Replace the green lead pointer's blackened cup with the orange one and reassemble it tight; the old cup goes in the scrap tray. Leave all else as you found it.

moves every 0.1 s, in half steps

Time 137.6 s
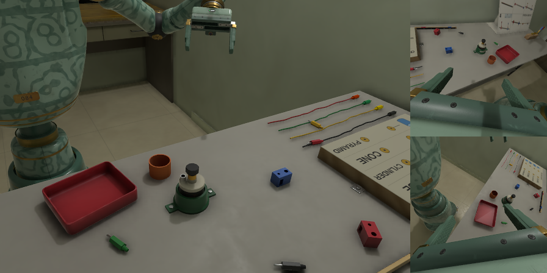C533 R407553363552566554585459468110e318553348 L506565456496557418400500504110e459571541

hold
L499502498
L501506487498504501500
L497508474498512501500e519510478
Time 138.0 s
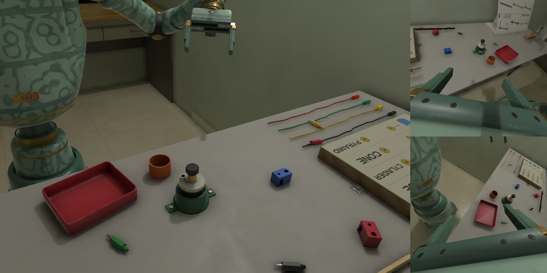C533 R407553363552566554585459468110e318553348 L506566454494556418400500507110e460571540

L495512458498518501500e530516465
L493516442498522499500e536518455
L490516432497526497500e542516447
L486516425498532494500e548512440
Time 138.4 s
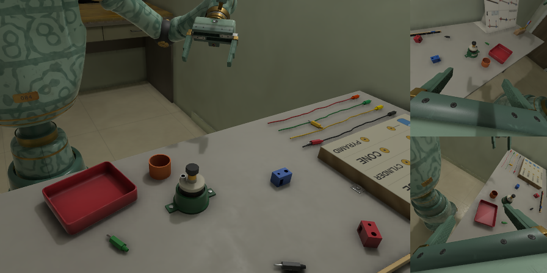C533 R407553363552566554585459468110e318553348 L505569443482555419402501522110e468575530

L483514420500534494500e555506434
L481512420504536491500e554498432
L482510424505536486500e554488432
L484508434506534484500e549482437
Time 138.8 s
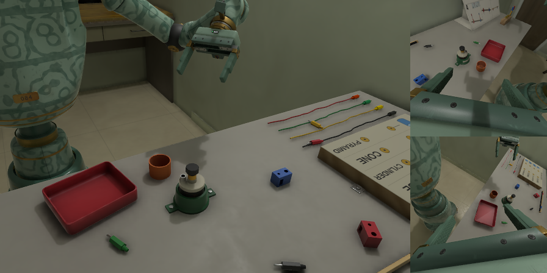C533 R407553363552566554585459468110e318553348 L500573424464560429414508551110e480574516

L487506443508532483500e546476440
L494504454508528483500e539472450
L497504466509522485500e533472460
L500502475507518488500e525476469
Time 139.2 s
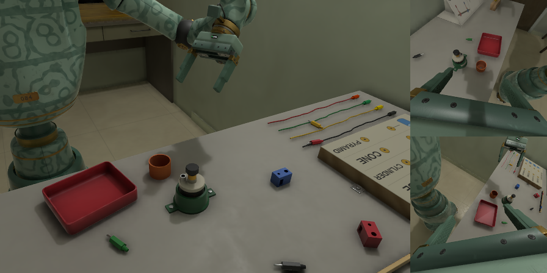C533 R407553363552566554585459468110e318553348 L499574415458568440426512566110e489568504

L502500483505514488500
L504500491504508491500
L501500496
hold
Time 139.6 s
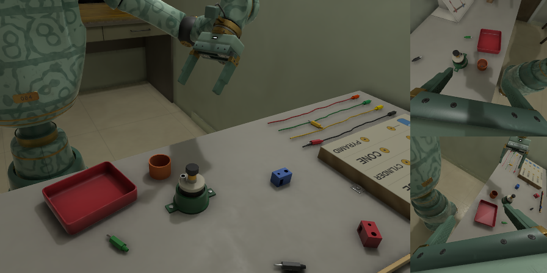C533 R407553363552566554585459468110e318553348 L500574412459573445431515571110e492565501

L500498500500500500500
hold
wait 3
L499498502
hold
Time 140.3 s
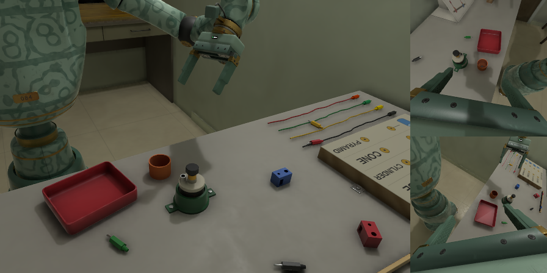C533 R407553363552566554585459468110e318553348 L500574412459573445431515571110e492565501

hold
L499502488503506495500
L498504476507514488500
L498504468509518485500
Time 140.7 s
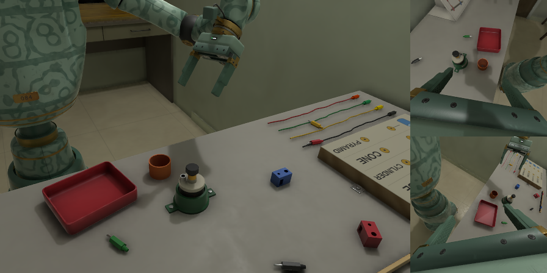C533 R407553363552566554585459468110e318553348 L500574411459575448434515574110e494563497

L496504462510520483500
L497506457511524478500
L496508455510526477496
L496508453511526478500
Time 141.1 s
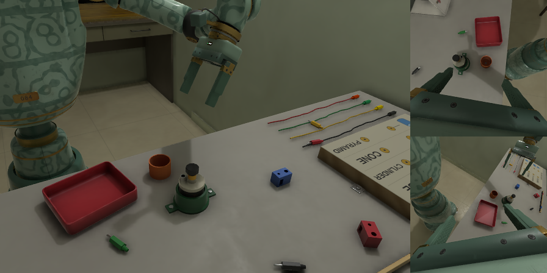C533 R407553363552566554585459468110e318553348 L499576402463584461451517585110e498556484

L498508453513526478495
L498508453512524476500
L498510453510524477495
L498512455511526478500
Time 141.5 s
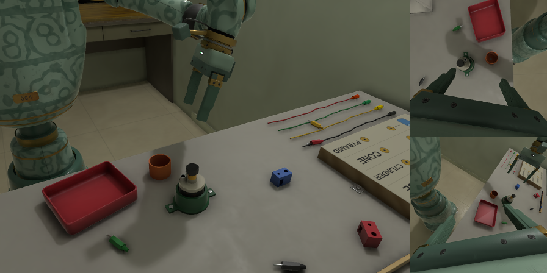C533 R407553363552566554585459468110e318553348 L499579390473594478474515595098e498550469

L499512457511526478494
L498512455512526476500
L500514454512526476493e483464436
L500516454511524478500e481460437
